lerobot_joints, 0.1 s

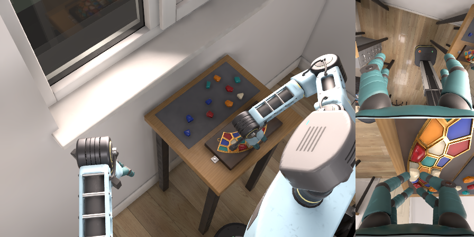R joints 38 67 -80 131 -134 99 -98, 266 -305 62, -10 -40 -91, 97 -24 0, 17, tips 18 -16 131, 19 17 131, -19 11 130, -19 -11 130. L joints 124 50 -105 101 -67 97 -41, 456 220 390, 0 0 -100, 0 -100 0, 112, tips 19 66 131, 19 -66 131, -19 -66 131, -19 66 131. Torso joints 795. Base. Camera 131 406 1366, 27 -41 -87, -81 -58 2
{"right_j1.pos": 38.2, "right_j2.pos": 66.7, "right_j3.pos": -80.1, "right_j4.pos": 131.0, "right_j5.pos": -134.1, "right_j6.pos": 99.4, "right_j7.pos": -97.9, "right_grip.pos": 15, "right_thumb_x.pos": 18.4, "right_thumb_y.pos": -15.9, "right_thumb_z.pos": 131.2, "right_index_x.pos": 18.6, "right_index_y.pos": 17.1, "right_index_z.pos": 131.4, "right_middle_x.pos": -18.6, "right_middle_y.pos": 11.2, "right_middle_z.pos": 129.7, "right_ring_x.pos": -18.6, "right_ring_y.pos": -10.6, "right_ring_z.pos": 129.5, "left_j1.pos": 123.6, "left_j2.pos": 50.3, "left_j3.pos": -105.2, "left_j4.pos": 100.7, "left_j5.pos": -67.2, "left_j6.pos": 97.1, "left_j7.pos": -41.0, "left_grip.pos": 100, "left_thumb_x.pos": 18.6, "left_thumb_y.pos": 66.1, "left_thumb_z.pos": 131.0, "left_index_x.pos": 18.6, "left_index_y.pos": -66.1, "left_index_z.pos": 131.0, "left_middle_x.pos": -18.6, "left_middle_y.pos": -66.1, "left_middle_z.pos": 131.0, "left_ring_x.pos": -18.6, "left_ring_y.pos": 66.1, "left_ring_z.pos": 131.0, "t1.pos": 794.8, "forward.pos": 0.0, "left.pos": 0.0, "turn_left.pos": 0.0}

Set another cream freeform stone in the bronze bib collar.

{"right_j1.pos": 37.5, "right_j2.pos": 66.3, "right_j3.pos": -81.0, "right_j4.pos": 130.2, "right_j5.pos": -135.9, "right_j6.pos": 98.1, "right_j7.pos": -98.7, "right_grip.pos": 2, "right_thumb_x.pos": 18.4, "right_thumb_y.pos": -11.7, "right_thumb_z.pos": 130.0, "right_index_x.pos": 18.6, "right_index_y.pos": 10.4, "right_index_z.pos": 129.1, "right_middle_x.pos": -18.6, "right_middle_y.pos": 10.8, "right_middle_z.pos": 129.1, "right_ring_x.pos": -18.6, "right_ring_y.pos": -10.4, "right_ring_z.pos": 129.4, "left_j1.pos": 123.6, "left_j2.pos": 50.3, "left_j3.pos": -105.2, "left_j4.pos": 100.7, "left_j5.pos": -67.2, "left_j6.pos": 97.1, "left_j7.pos": -41.0, "left_grip.pos": 100, "left_thumb_x.pos": 18.6, "left_thumb_y.pos": 66.1, "left_thumb_z.pos": 131.0, "left_index_x.pos": 18.6, "left_index_y.pos": -66.1, "left_index_z.pos": 131.1, "left_middle_x.pos": -18.6, "left_middle_y.pos": -66.1, "left_middle_z.pos": 131.0, "left_ring_x.pos": -18.6, "left_ring_y.pos": 66.1, "left_ring_z.pos": 131.0, "t1.pos": 794.8, "forward.pos": -0.1, "left.pos": 0.1, "turn_left.pos": 0.0}
